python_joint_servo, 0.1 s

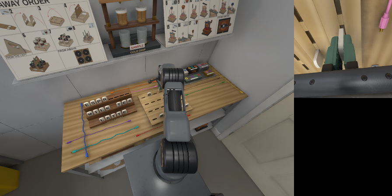R joints 24 66 62 0 52 -115, 601 -236 74, 1 0 -100, 100 2 1, 7. Torso joints 543. Base. Camera 10 137 804, 57 -24 -79, -38 -92 0
arm.servo_j([0.411, 1.158, 1.076, -0.001, 0.901, -1.999])
arm.gripper.move(0.007)
torso.move(0.543)
base.move(0.000, 0.000, 0.000)

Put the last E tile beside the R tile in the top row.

arm.servo_j([0.366, 1.067, 1.169, -0.001, 0.900, -1.954])
arm.gripper.move(0.000)
